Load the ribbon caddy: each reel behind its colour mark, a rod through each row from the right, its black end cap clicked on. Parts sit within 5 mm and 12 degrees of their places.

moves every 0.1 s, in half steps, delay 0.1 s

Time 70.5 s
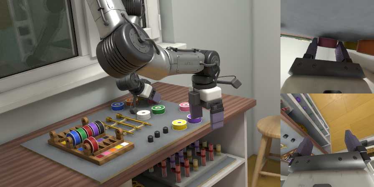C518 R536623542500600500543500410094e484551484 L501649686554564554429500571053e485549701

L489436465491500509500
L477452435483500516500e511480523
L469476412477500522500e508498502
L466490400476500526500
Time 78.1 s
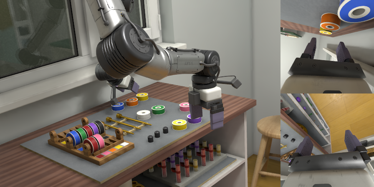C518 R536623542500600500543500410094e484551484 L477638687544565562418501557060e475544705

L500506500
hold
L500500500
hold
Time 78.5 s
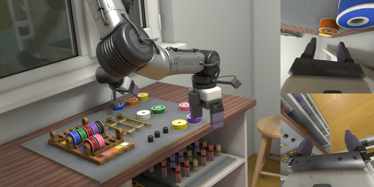C518 R536623542500600500543500410094e484551484 L477640688544564563418500558060e474545704

hold
L500516500
L501534498
L501542498
L500540500
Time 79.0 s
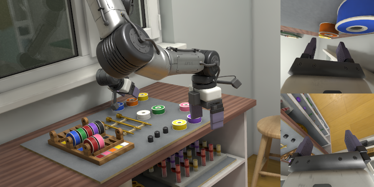C518 R536623542500600500543500410094e484551484 L477644687544564563418500558060e474547701

L500530500
L501520498
hold
hold
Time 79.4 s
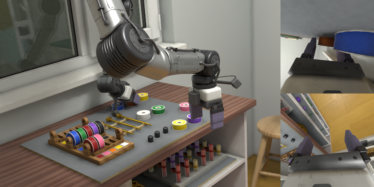C518 R536623542500600500543500410094e484551484 L477651687544564563418500558060e473551696

L498500499
L498500499500500500489
hold
hold
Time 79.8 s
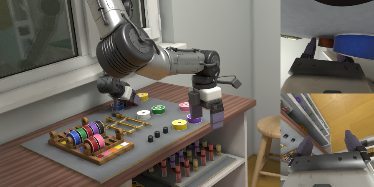C518 R536623542500600500543500410094e484551484 L477651687544564563418500558060e473551696

hold
hold
hold
L500492500
L500474500500500500495e510488521
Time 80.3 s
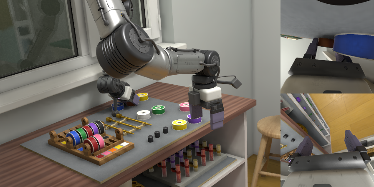C518 R536623542500600500543500410094e484551484 L477651687544564563418500558052e473551696

L499454493496500503500e513476536
L498436477492500507500e515466546
L494440450486502513500
L493464422479504519500
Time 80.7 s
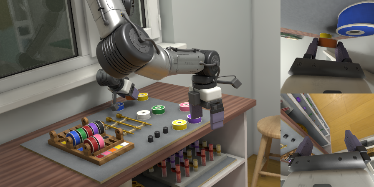C518 R536623542500600500543500410094e484551484 L476642685542567561418500558052e475546703

L490486405473504522500
L489492402470502523500
L490494405472502524500
L490494405471504526500
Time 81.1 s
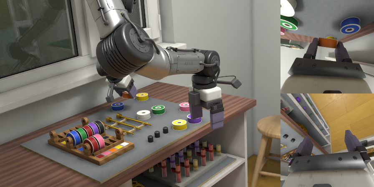C518 R536623542500600500543500410094e484551484 L475637666532583546420498560052e477545705

L489494407469504525500
L488492409469502525500
L489492407472502524500e519518480
L490492405472504524500
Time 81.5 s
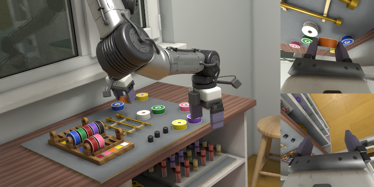C518 R536623542500600500543500410094e484551484 L473635647517595526422497562052e479547702

L489490407471504526500
L488490409471504526500
L489490407471502526500
L489490407472502524500
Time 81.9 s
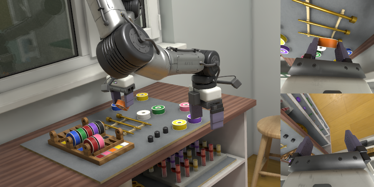C518 R536623542500600500543500410094e484551484 L470633626499600505424496565052e483552697

L487488406470504523500
L487488406469504525500
L485490407471504526500
L480490407471502526500
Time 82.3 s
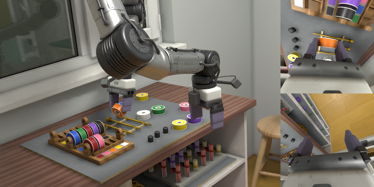C518 R536623542500600500543500410094e484551484 L468631606481597484426497568052e486556689

L472494409471502526500
L466500413472504524500
L461510422473504522500
L458522433477502519500
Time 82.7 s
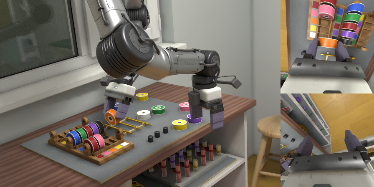C518 R536623542500600500543500410094e484551484 L463630586464586465428499570052e489561679

L465534455484502514500
L479542476492502507500
L489538490496500503500
L496526495
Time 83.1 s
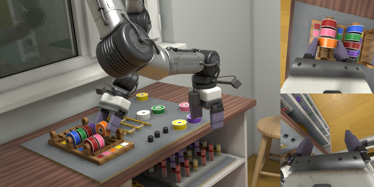C518 R536623542500600500543500410094e484551484 L456635576455577455429500571052e490564668

L498514499
L500506500
hold
hold
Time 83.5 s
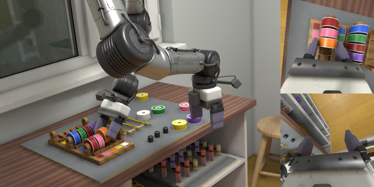C518 R536623542500600500543500410094e484551484 L455640575455576454429500571052e490565666

L499508502
L501516503
L502518501
L501514498
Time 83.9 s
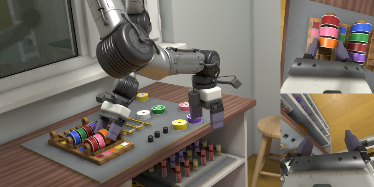C518 R536623542500600500543500410094e484551484 L455642575455577454429500571052e490565665

L500508500
hold
hold
L500500500500500500510
L500500500500500500508
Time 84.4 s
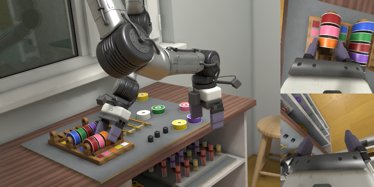C518 R536623542500600500543500410094e484551484 L455644575455577454429500571052e490565664

hold
hold
L501492503
L504474505
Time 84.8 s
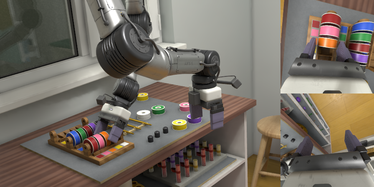C518 R536623542500600500543500410094e484551484 L455644575455577454429500571062e490565664

L515462514506500496500
L530458529514500487500
L542464537520500479500
L550478539524500474500
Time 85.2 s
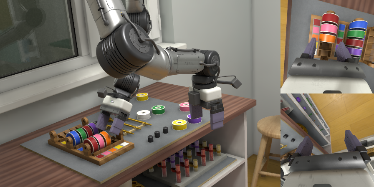C518 R536623542500600500543500410094e484551484 L459637578458580458429500571060e490564670

L552490535527500473500
L550496534528500472500
L552498535528500472500
L552498534527500473500
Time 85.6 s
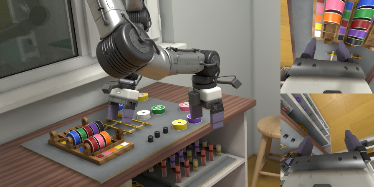C518 R536623542500600500543500410094e484551484 L468633586472592473429500571060e490563675

L556498531527500473500
L555500528528500472500
L556500526526500471500
L557500525526500471500
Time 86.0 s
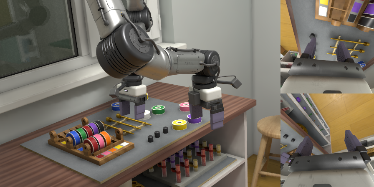C518 R536623542500600500543500410094e484551484 L481633594494600495429500571060e492563674

L559502526528500472500
L558502523528500472500
L556502522527500473500
L557502525527500473500
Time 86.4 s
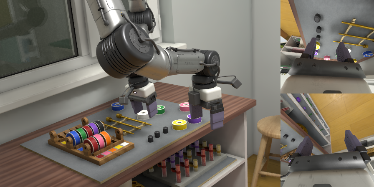C518 R536623542500600500543500410094e484551484 L493633599515598515429500571060e494564670

L557500525527500473500
L556500522528500472500
L559500521528502472500
L558498523528502472500
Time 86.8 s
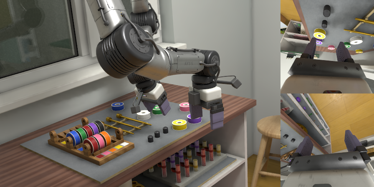C518 R536623542500600500543500410094e484551484 L505633605534588534429500570060e498565665

L556500522525500472500
L552506522523500476500
L541516516519500480500
L529528510514500487500
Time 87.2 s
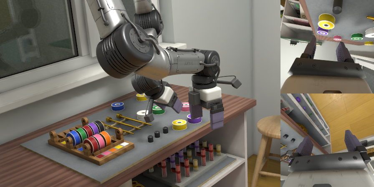C518 R536623542500600500543500410094e484551484 L517634609550571549430500571060e501565660

L513532505508500493500
L506526501
L502516501
hold
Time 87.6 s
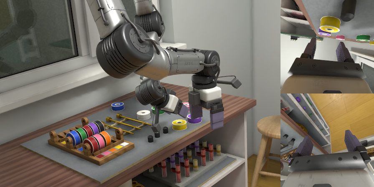C518 R536623542500600500543500410094e484551484 L521639611554564554430500571060e502566654

hold
hold
L499518502
L499534502
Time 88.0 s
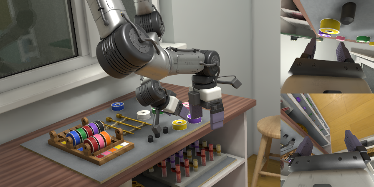C518 R536623542500600500543500410094e484551484 L521640611554564554429500571060e501566654

L500540500
L500538500
L500530500
L498520499
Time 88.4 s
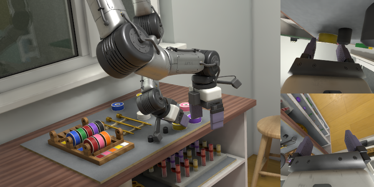C518 R536623542500600500543500410094e484551484 L522649611554564554430500571060e500566649

L500510500
L500504500
hold
L500500500500500500488
